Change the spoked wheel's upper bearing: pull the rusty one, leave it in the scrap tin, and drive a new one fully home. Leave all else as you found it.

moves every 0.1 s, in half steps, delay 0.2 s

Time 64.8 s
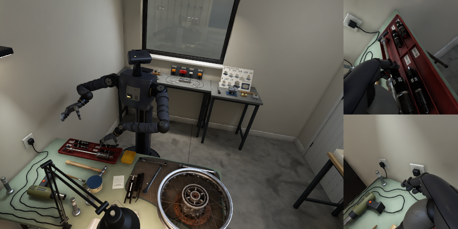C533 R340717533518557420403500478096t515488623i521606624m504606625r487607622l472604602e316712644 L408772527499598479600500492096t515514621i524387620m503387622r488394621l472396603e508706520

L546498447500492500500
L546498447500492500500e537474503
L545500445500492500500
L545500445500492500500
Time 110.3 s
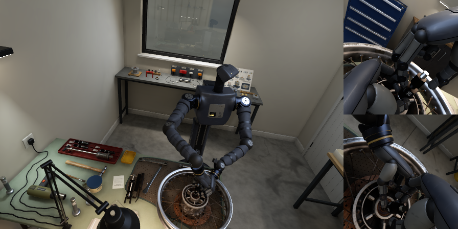C533 R566738426474597501597526497036t515521625i523573625m507572625r490540566l479539559e518689492 L568750426412540474470497595017t515468623i523436626m506437624r490458556l478459551e663725515

R501500502500420500500e549478484
R498500501500436500500
R497498499500456500500
R498500501500474500500t500507500i500494500m500494500
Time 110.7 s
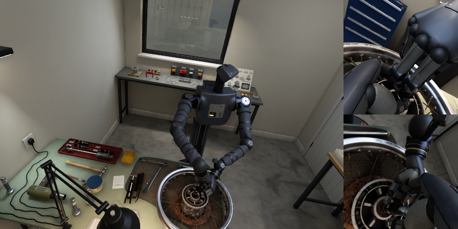C533 R566738426479597485579525556036t515521625i523573625m507572625r490540566l479539559e529686488 L568750426412540474470497595017t515468623i523436626m506437624r490458556l478459551e663725515

Rt500513500i500489500m500488500
R498502501501498502500i500489500
Rt500503499i500499500m499499500
Rt502516494i499494498m499494497r500500499l500500499
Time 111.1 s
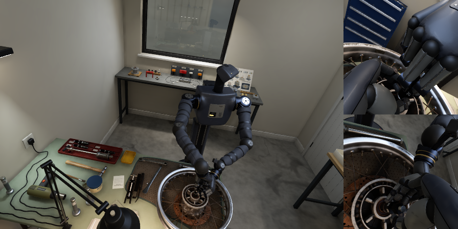C533 R566738426482597482568525568021t515529625i524565625m507564625r490540566l479539559e533685487 L568750426412540474470497595017t515469623i523436626m506437624r490458556l478459551e663725515

Rt504533484i498486494m499486492r500500497l501500497
Rt507544474i497478490m499478488
Rt505537481i497483493m499481491r500500497
Rt503530486i498486495m500484493r500500497l501501497
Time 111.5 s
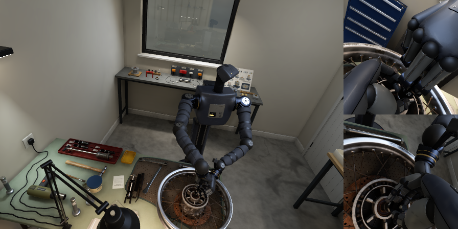C533 R566738426482597482568526568012t516534623i523561624m506562624r490540564l479539558e534685487 L568750426412540474470497595017t515469623i523436626m506437624r490458556l478459551e663725515

Rt504531485i498486495m501484493
Rt504532484i498485494m500483492r500500497
Rt502527488i498488496m499486494r500500497l500500498
Rt502526489i498489496l500500498
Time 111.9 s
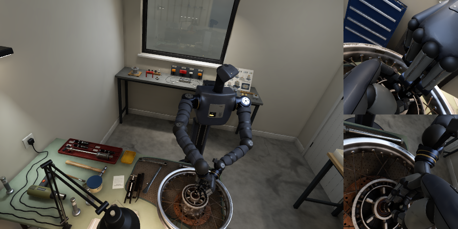C533 R566738426482597482568525568012t516535623i524560624m506562624r490540561l479540555e534685487 L568750426412540474470497595017t514469623i523436626m506437624r490458556l478459551e663725515

R499500498498504501500t502525489m500487494r500501497l500500498
R501500497498514501500t502524490i498490496l500501498
R501500497500528500500 Lt505470487m499517491
R501500497500546500500t503527488i498488496m500485494r499501499
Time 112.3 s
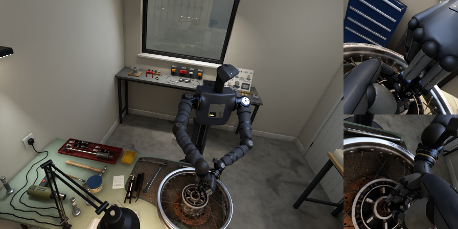C533 R566738426481597482569526568012t515535623i524561624m505562624r491540558l479540552e533685487 L568750426412540474470497595017t515469623i523436626m506437624r490458556l478459551e663725515

R501500497500566500500t504531485i498487495m499483492l500501500
R501500496500582500500t505535482i498485494m499482491r499502499
R499500496498592501500t505530486i498488495m499484492l500501499e441508520
R499500496498596501500t504523490i498492497m499487494
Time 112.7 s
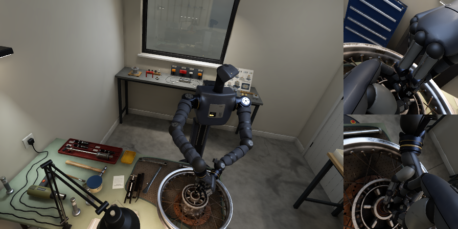C533 R566738426476597492591526533012t514535623i524560624m506562625r490542556l478541551e527687489 L568750426412540474470497595017t515468623i523436626m507437624r490458556l478459551e663725515

R499500496500596500500t504524490m499486494
R499500496500596500500t504523491i498493497m499487494e458494518
R497500497500596500500
R497500497500596500500
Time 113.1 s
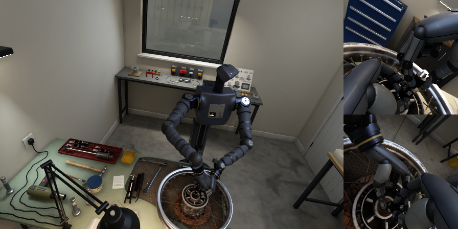C533 R566738425476597510590526465012t514534623i524560624m506562624r490543556l478542550e516689493 L568750426412540474470497595017t516468623i523436626m507437624r490458556l478459551e663725515

R497500497500596500500
R497500497500598500500t505525489i498491497m499486494l500500501e492486503
R497500497500598500500
R496500499500596500500t505527489i498490497
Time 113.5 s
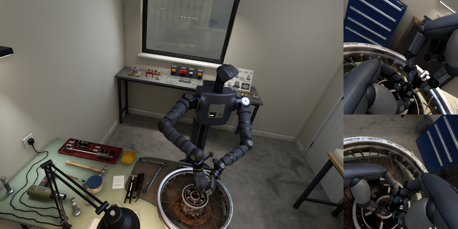C533 R566738426489597523543526414012t514534623i524560624m507562624r490543556l478542550e509687496 L568750426412540474470497595017t516468623i523436626m507437624r490458556l478459551e663725515

R496500499502596499500t505527488
R496500499502596499500i498490496
R496500501503596501500t505526489e534494482
R497500503503598501500t505525489
